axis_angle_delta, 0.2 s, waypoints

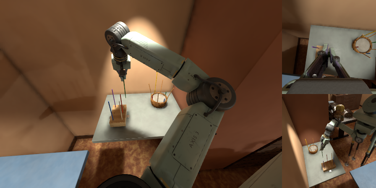R 736 -145 311, 44 -9 -89, -24 -97 -2, 3. Base. Head -24 38. Camera 235 -35 576, 72 -32 -62, -41 -91 0

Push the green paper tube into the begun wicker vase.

position: 0.0 -5.6 1.3; rotation: -0.02 -0.04 -1.00 4.2; gripper: 0.0
base: 0.0 0.0 0.0
